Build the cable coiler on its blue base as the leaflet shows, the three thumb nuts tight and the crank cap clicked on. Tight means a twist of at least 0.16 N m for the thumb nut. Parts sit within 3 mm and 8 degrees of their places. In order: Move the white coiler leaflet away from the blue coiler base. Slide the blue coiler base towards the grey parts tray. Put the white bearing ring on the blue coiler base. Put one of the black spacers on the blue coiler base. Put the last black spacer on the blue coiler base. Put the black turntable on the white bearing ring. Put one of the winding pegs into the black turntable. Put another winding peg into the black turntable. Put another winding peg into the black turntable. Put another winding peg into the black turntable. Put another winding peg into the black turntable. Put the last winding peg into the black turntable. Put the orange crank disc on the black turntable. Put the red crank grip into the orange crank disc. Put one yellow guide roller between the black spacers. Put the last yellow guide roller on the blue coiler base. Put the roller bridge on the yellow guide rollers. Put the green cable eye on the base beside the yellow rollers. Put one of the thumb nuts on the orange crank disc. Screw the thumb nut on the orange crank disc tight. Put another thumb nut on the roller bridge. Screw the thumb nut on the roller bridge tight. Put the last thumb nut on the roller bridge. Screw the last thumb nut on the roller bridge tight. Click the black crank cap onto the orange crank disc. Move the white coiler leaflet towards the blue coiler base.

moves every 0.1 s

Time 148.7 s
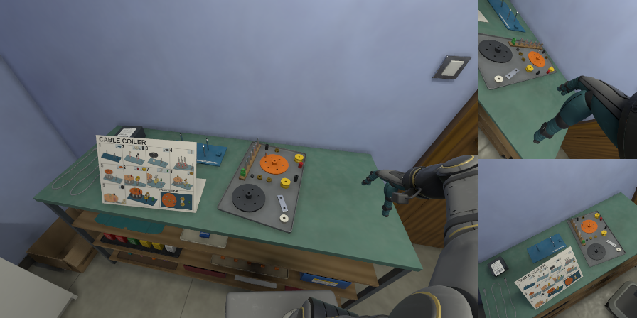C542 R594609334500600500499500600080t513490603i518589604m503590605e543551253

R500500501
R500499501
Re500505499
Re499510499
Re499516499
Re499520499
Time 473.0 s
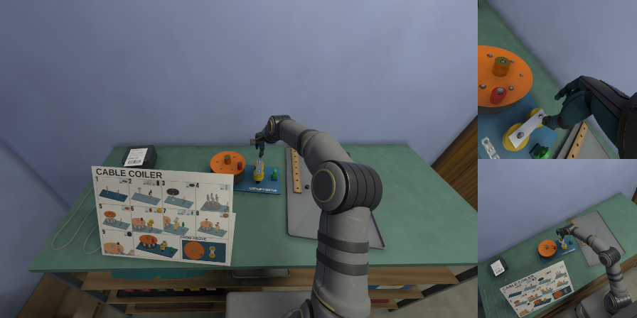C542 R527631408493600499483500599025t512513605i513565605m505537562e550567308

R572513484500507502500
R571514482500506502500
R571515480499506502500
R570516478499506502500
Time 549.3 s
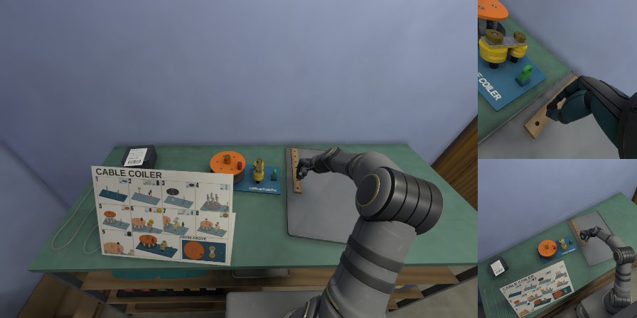C542 R563648392483599498494500600005t513527604i513553605m506537555e563564300

R438464506500497501500
R437466506500497501500
R436468507500497501500t501506498i501493498
R435470507500497500500t501507498i501492498m500500499
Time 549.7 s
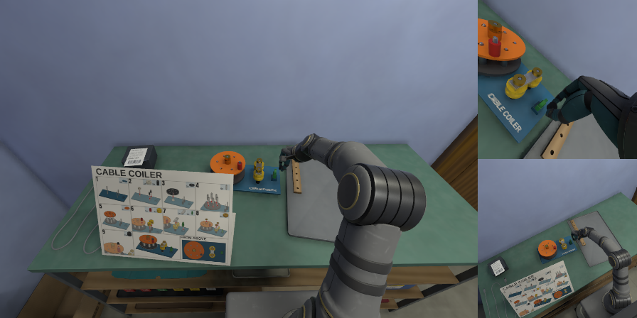C542 R546639394482598498491500600005t513527605i513553605m506537555e553559298

R434472507500497500500
R433475507500496500500i501493498
R433478507500496500500
R435485507500496500500
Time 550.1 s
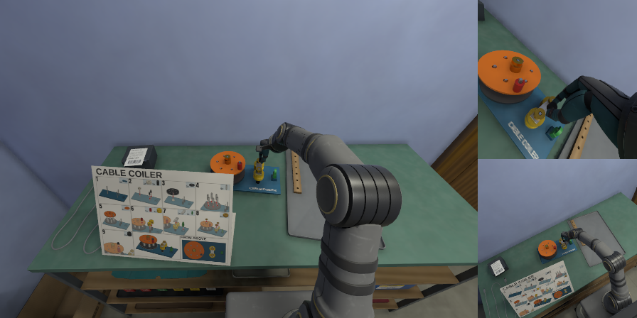C542 R523629397483598497487501599004t513527604i513552605m506537554e545558298

R440492506500496500500
R452500505500496500500t501508498i501492498m500501499
R468507503
R482508502501497501500t501509498
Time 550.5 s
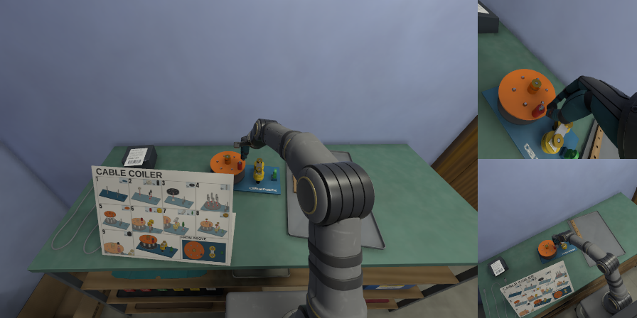C542 R507628398483598496483501598005t513527604i513552605m506538553e539560301

hold
hold
Rt501509497i502491497
R501500500500500500500m500500499
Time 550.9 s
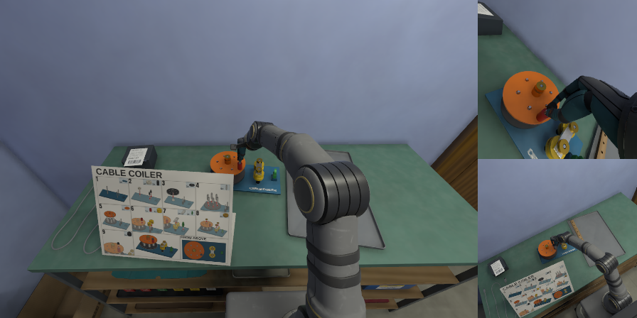C542 R505630398483598497481500598005t513528605i513552606m506538553e538561302

R501500500
Ri501491497
R501500499501500499500t501510497i501490497
R501502498502500497500
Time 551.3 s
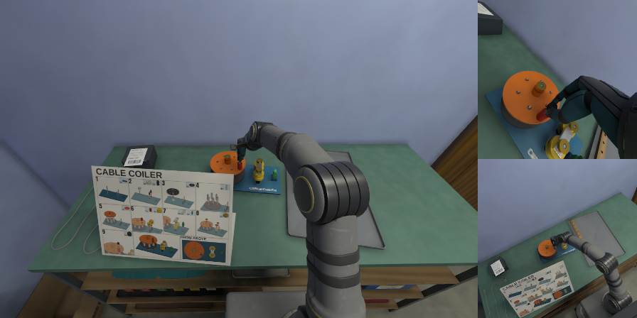C542 R505630398483598497481500598004t513528604i513552605m506538552e538561302

R502502498
R501503498
R501503499501500499500t502511497
R501504500
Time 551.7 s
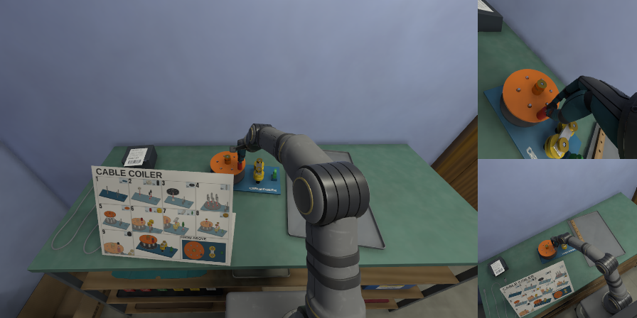C542 R505631398485599498481499598004t512528604i513552605m506538552e538560301

R501504500
R501505500
R501506500
R500506500
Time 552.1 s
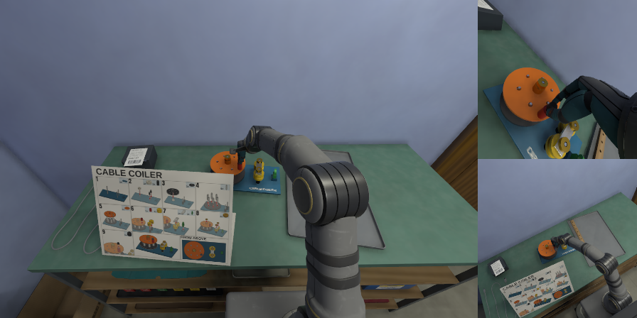C542 R505633398486599499481499598004t513528604i513552605m506538552e538561302

R500506500
R500505500
hold
hold
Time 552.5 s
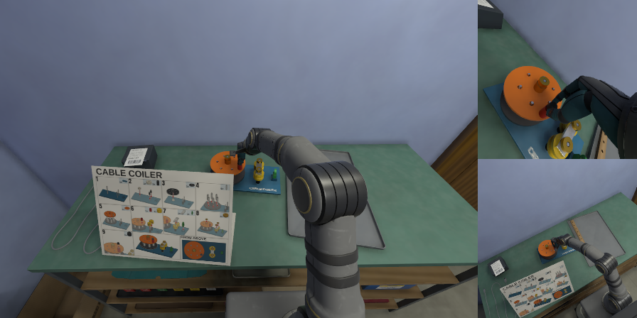C542 R505634398486599499481498598004t513528604i513552605m506538552e537561302

hold
Rt502514495i502486495m500500501
Rt503523490i504477489
Rt505531484i506470483
R501501500
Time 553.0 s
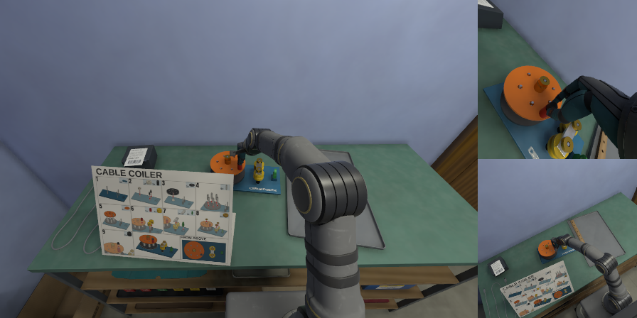C542 R505634398486599499481498598003t513529604i513551605m506538553e537561302

R501502500
hold
R501503500
hold
R500504500
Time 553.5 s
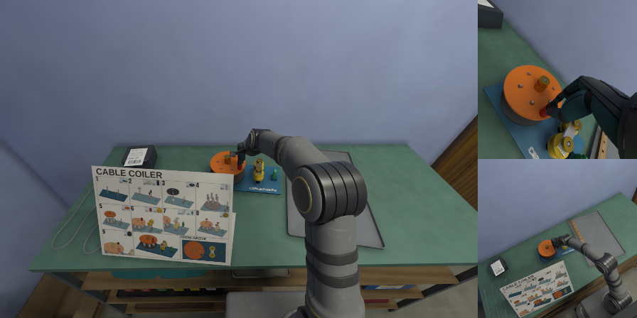C542 R505635398486599499481498598002t514529604i513551605m506538553e538561302

R500505500
hold
R500506501
R500506501
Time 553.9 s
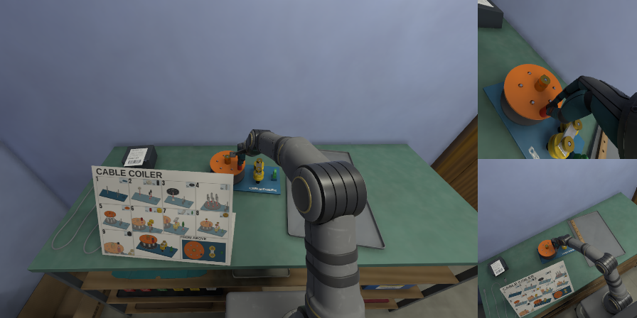C542 R505635398486599499481498598002t514529604i513551605m506538553e537561303

R500506501
R500507501
hold
R500507500
R500507500
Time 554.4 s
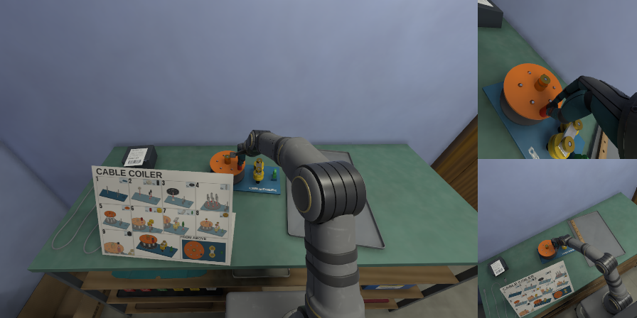C542 R505636398485599500481498598002t514529604i513550604m506538553e537561303

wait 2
R500503500t502525489i505477490m500500499
R500500500t501520492i503481493
R500498500t501517494i503484494
R500497501t500512496i502488496
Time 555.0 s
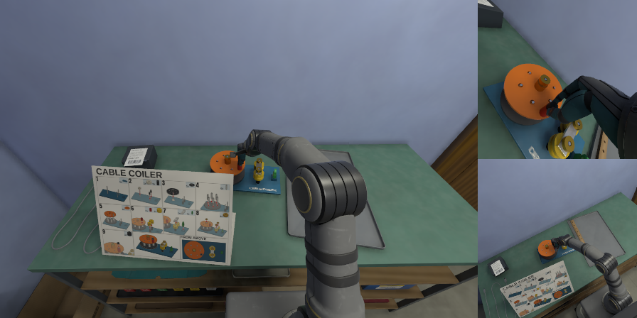C542 R505635398485599499481498598003t513529604i513551605m506538552e537561303

R500497501t500507498i501492498
R500496501
R501496500
R501495500
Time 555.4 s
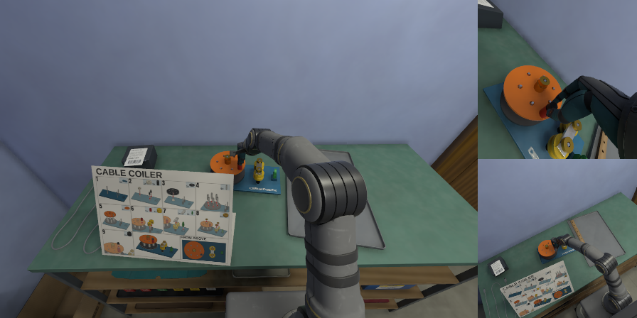C542 R505634398486599499481499598004t512528604i513552605m506538552e537561302

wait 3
Rt501506498i501493498
Rt500502499i500498499
Rt500499500i500501500
Rt500499500i500501500
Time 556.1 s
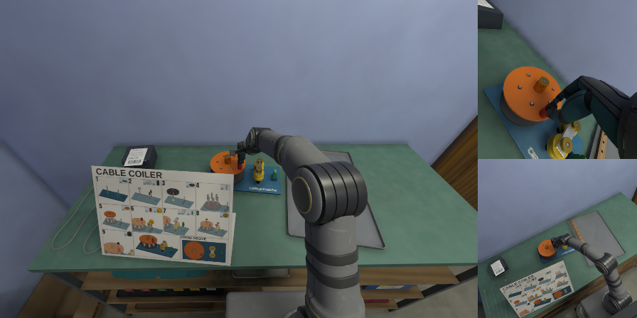C542 R505634398486599499481499598006t512527604i513553606m506538552e538561302

Rt500498500i500502500
Rt500498500i500502500
Rt500494500i500505500m500500501
Rt500489500i500510500m500499505
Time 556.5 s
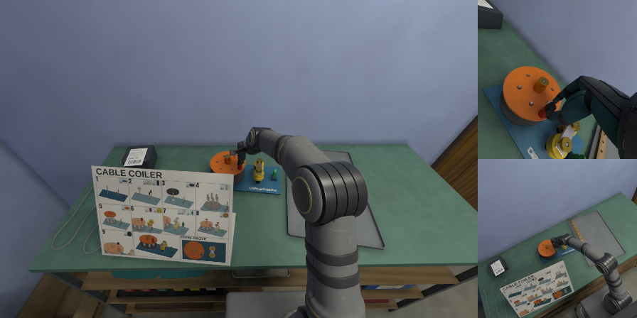C542 R505634398486599499481498598012t512523604i513557606m506538553e538561302

Rt501485500i500514500m500500506
Rt501487500m500500505
Rm499500505
Rt500496500
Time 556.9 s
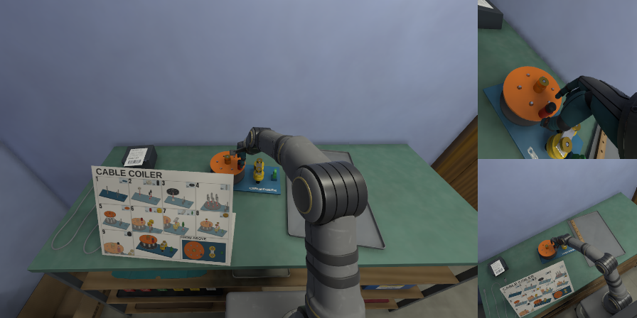C542 R505634398486599499481498598032t513509604i513570606m505537560e538561302

Rm500499503
hold
Rm500500501
Rm500500501
R500498500
R500495500
R501490499
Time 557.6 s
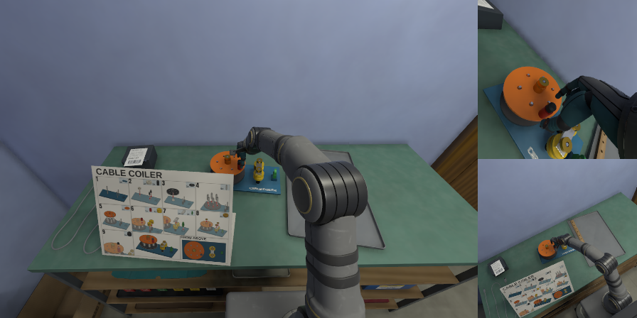C542 R505633398486599499481499598033t513508604i513570606m505536562e537561302

R501482494
R502474486
R504469473
R506466462
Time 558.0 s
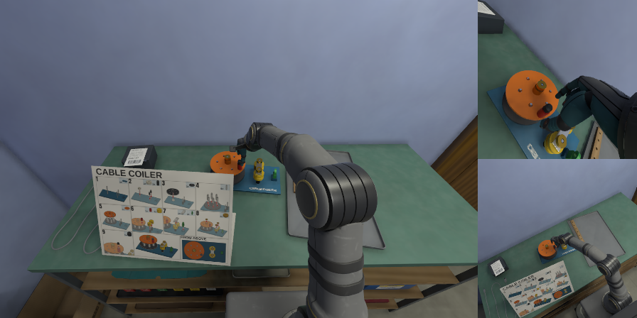C542 R505627394486599499481498598033t513508604i513570606m505536562e538558297

R510464454
R512463453
R514465458
R514468466
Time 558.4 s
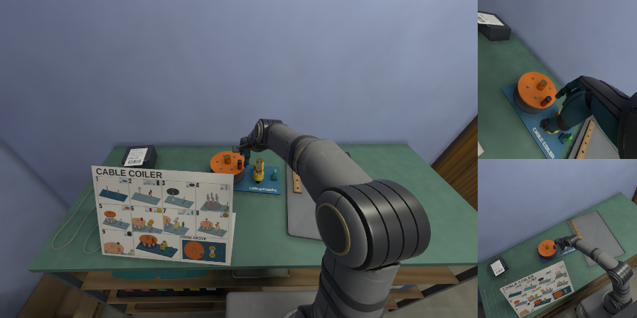C542 R508615381485599500481498598033t513508604i513570606m505536562e540551282

R512476476
R510483484
R506490491
R504495496
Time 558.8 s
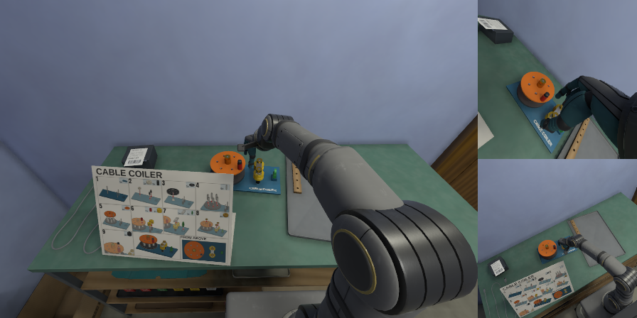C542 R511609374485599499481498598033t513508604i513570606m505536562e541549274

hold
hold
hold
hold
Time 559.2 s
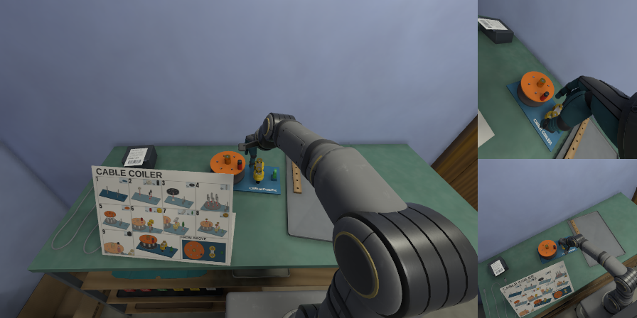C542 R512609374486599499481498598033t513508604i513570606m505536562e541549273

B500504500
B500514500
B500525500
B501526500
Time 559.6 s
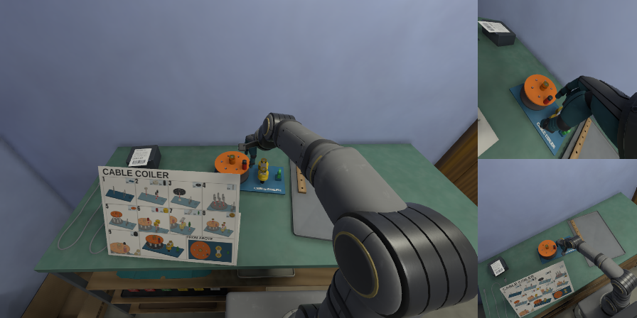C542 R506608370485599499481498598033t513508604i513570606m505536562e537548270

B501516500
hold
hold
hold
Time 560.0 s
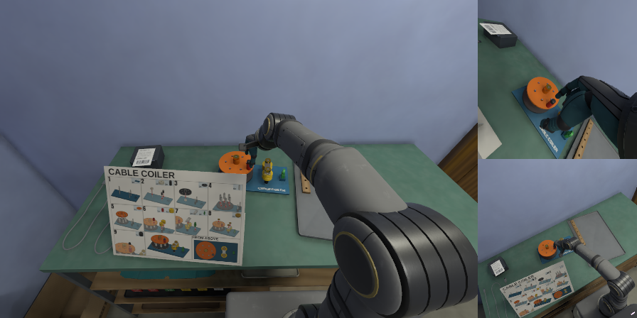C543 R511612370485599498479498598033t513508604i513570606m505536562e541552271

hold
hold
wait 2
Rt500499500i500503500m500500502
Rt500494501i502508501m499502515
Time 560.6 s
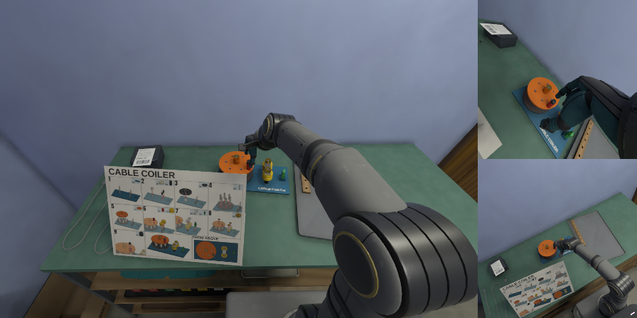C543 R511607367486599499480498598034t513508605i513572606m505536564e540547267

Rt500487500i503514500m498518533
Rt500484499i505514499m498538539
Rt500487498i504511498m499546528
Rm500533511
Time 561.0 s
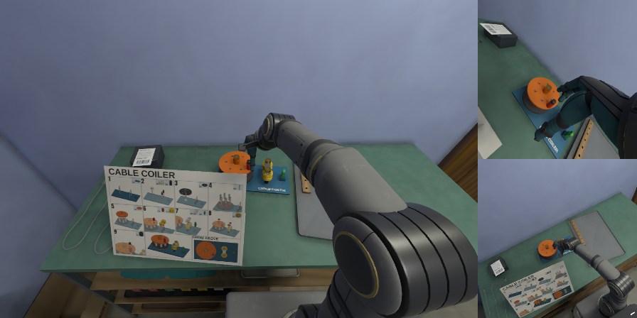C543 R511607367486599499480498598077t512491604i518587605m503575606e540547267

Rm500521500
Rm500510499
Rt500501500i500498500m500499499
R500499501499501499500t500507501i500493500m500490500
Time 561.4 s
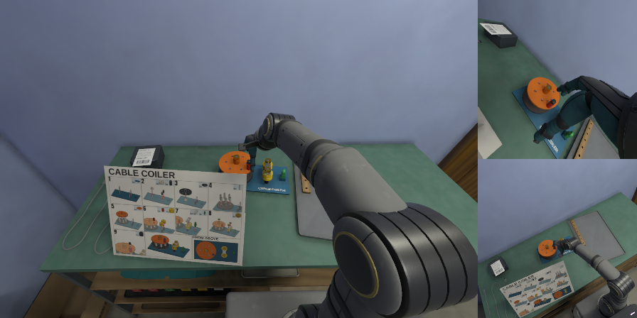C543 R511607367486599499480498598080t512490603i518587605m503587605e540547267

R498498501498502499500t500512501i500489500m500488500
R487494503495504497500t500515501i500491500m500488500
R474489504493506496500t500513500i500490499m500489500
R459482504491507495500t500510500i500495500m500495500
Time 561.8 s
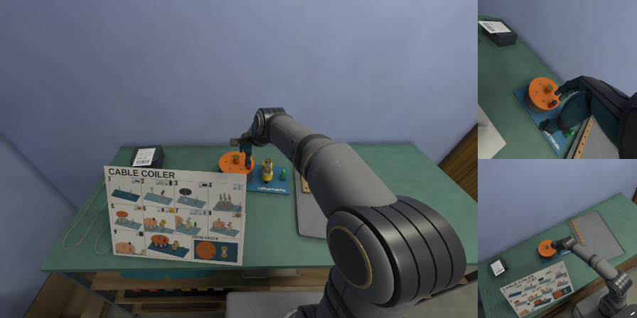C543 R506605368489599494485504599053t513506604i518573605m503571605e540548269

R447477502491507495500i500496500m500496500
R439473497491507495500m500499500
R436473492491507495500t500506500i500496500m500497500
R435474486492506496500t500501500i500497500m500499500
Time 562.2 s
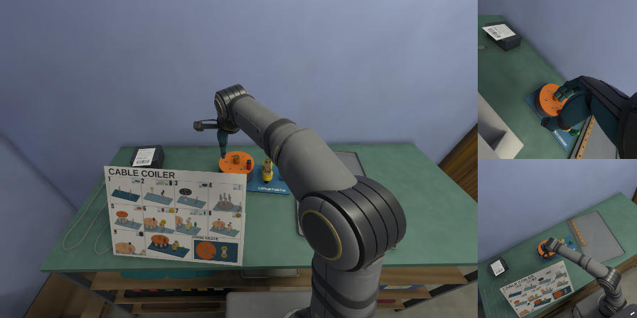C543 R488597366493599484492515599044t513512605i518569605m503568605e535550278

R436476482492506496500t500503500m500498500
R436480476492506497500t500498500m500501500
R437484472491506497500m500501500
R443492471490506497500m500501500
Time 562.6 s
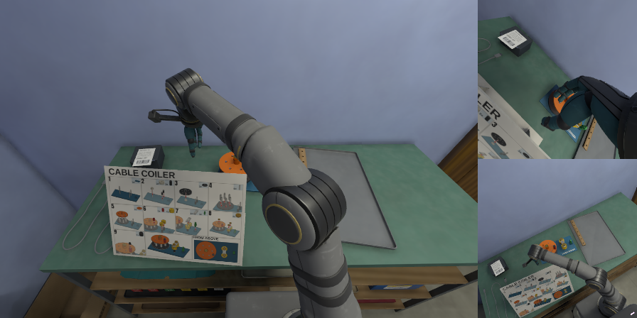C543 R468591359496597476499524597044t513511605i518568605m503568605e525556286

R451500471490506496500
R466507478491506497500
R479510485493505498500
R491508493495503499500
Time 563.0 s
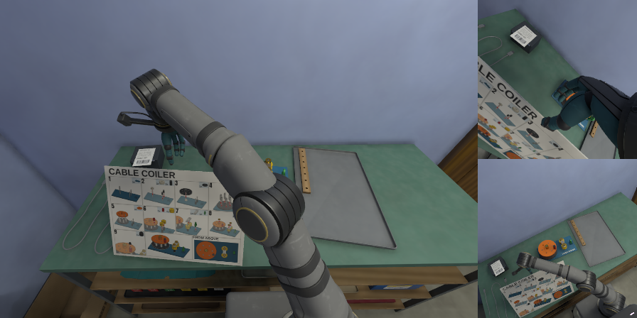C543 R457593352497595467506533594045t513511604i518568605m503568605e515563290

R497505497
hold
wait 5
R502499501
hold
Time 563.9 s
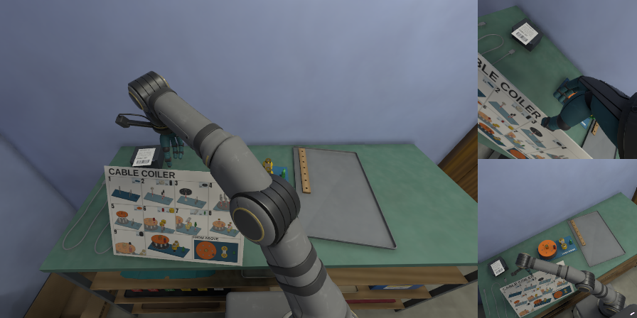C543 R456593351497594466507534594045t513511604i518568605m503568605e513564291

hold
R502501499
R502504497
R501510493
R501516489
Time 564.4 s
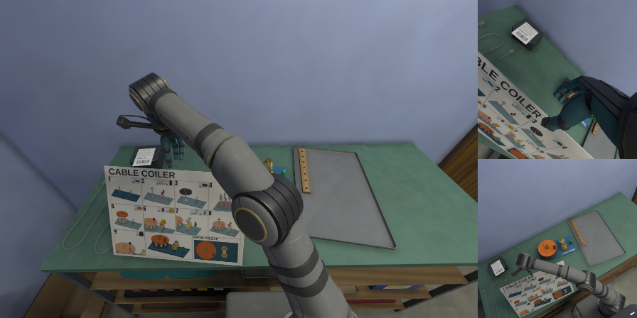C543 R456595351497594466507534594045t513511604i518568605m503568605e514563290

R501520487
R501521487
R501518489
R501513492
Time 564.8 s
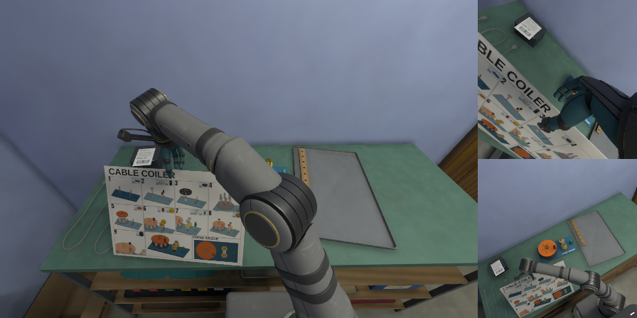C543 R456601347497594466507534594045t513511604i518568605m503568605e517559287

hold
R501503498
hold
hold
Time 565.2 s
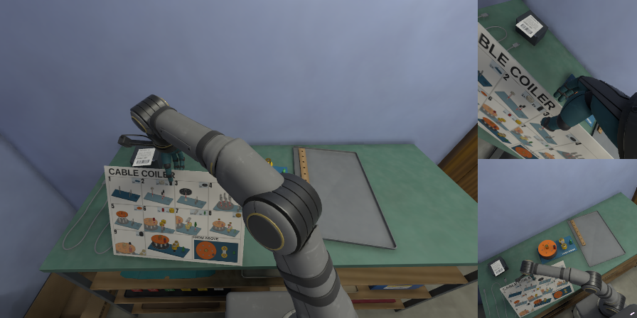C543 R456603345497594466507534594045t513511604i518568605m503568605e518558286

hold
Rt500503500i500497500m500497500
Rt500505500i500495500m500495500
Ri500495500m500495500
Rt500505500i500495500m500495500
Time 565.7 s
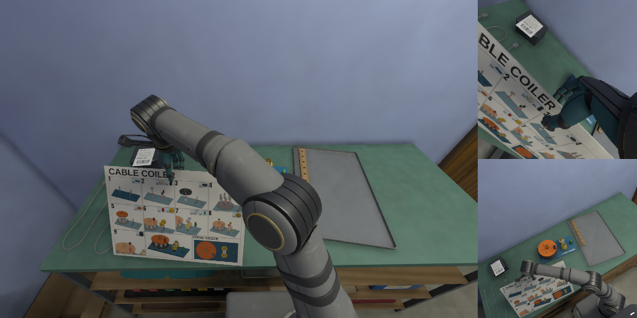C543 R456603345497594466507534594037t513514605i518564605m503564605e518558286

Rt500504500i500495500m500495500
Rt500504500i500495500m500495500
Rt500504500i500495500m500495500
Rt500504500i500495500m500495500
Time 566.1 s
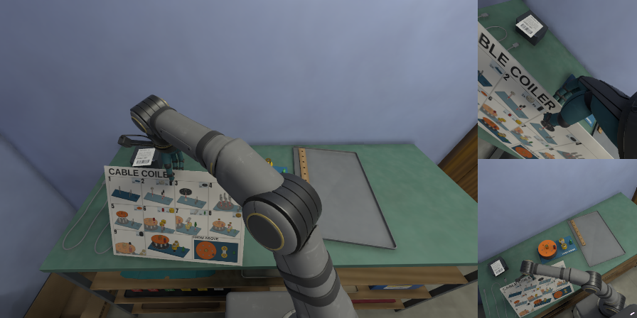C543 R456603345497594466507534594027t513519605i518558605m503559605e518558286

Rt500504500i500495500m500495500
Rt500505500i500494500m500495500
Rt500505500i500494500m500495500
Rt500505500i500494500m500495500
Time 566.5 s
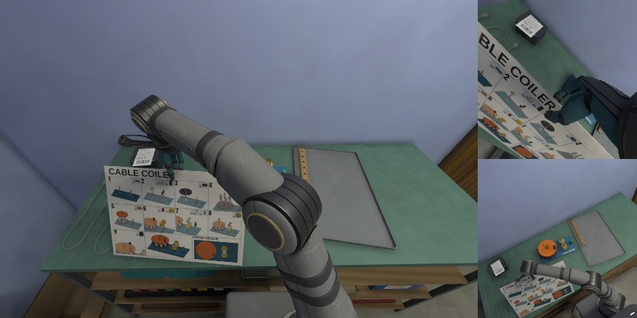C543 R456603345497594466507534594014t513525605i518551606m503552605e518558286

Rt500505500i500494500m500495500
Rt500505500i500494500m500495500
Rt500505500i500494500m500495500
Rt500505500i500495500m500495500
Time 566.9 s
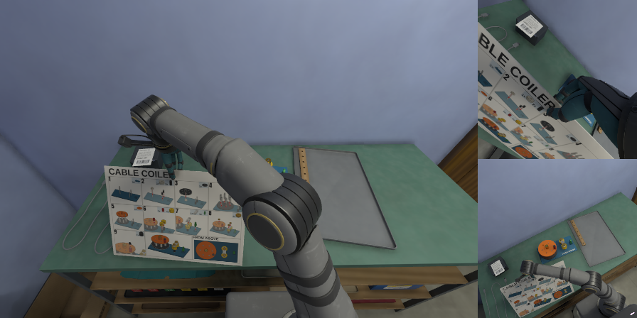C543 R456603345497594466507534594003t513530605i518545606m503546606e518558286

Rt500505500i500498499m500495500
hold
Rt501510496i499491497m500497498
R501499499t502520491i498485494m500494496
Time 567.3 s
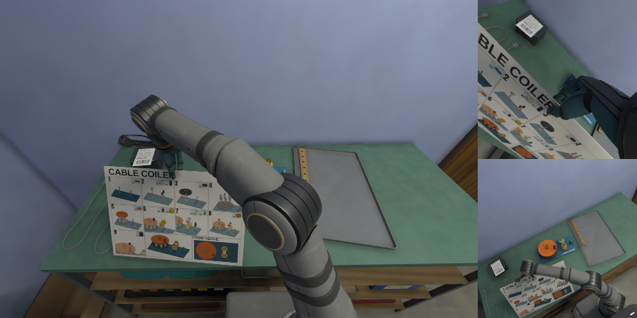C543 R456603345497594466507534594000t513532605i518544606m503544606e518558286

R501498498501500500500t503526486i498480490m501491494
R500496495
R500494491502500500500t502527487i494481490m501490495
R500492487503500500500
